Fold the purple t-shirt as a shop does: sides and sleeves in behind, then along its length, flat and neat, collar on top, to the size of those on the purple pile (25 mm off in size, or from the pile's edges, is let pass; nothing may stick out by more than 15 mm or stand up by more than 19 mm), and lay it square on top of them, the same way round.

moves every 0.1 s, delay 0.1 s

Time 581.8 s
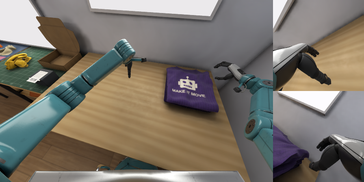C552 R638605371478573565491432573057t515510624i521583626m504583625e609582269 L488598370499600505516505401093t515507624i521400626m505399625e437571299 E500552

R499493499495503499500
R498492497493504499500
R498490497492505500500
R497490497490505500500
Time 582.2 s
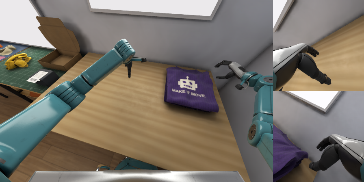C552 R638602370482578559494439579057t515510624i521583626m504583625e611584266 L488598370499600505516505401093t515507624i521400626m505399625e437571299 E500552

R497490497489506499500
R497491496488506500500e512492492
R497493497488506500500e511490496
R496495497488506501500
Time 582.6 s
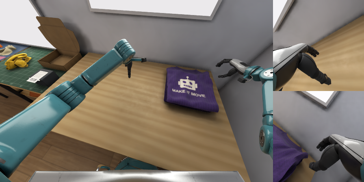C552 R637598368487587547501453588057t515510624i521583626m504583625e615582262 L488598370499600505516505401093t515507624i521400626m505399625e437571299 E500552

R495497498488506501500
R493499498487506501500
R490501499485507500500
R487502500485507500500
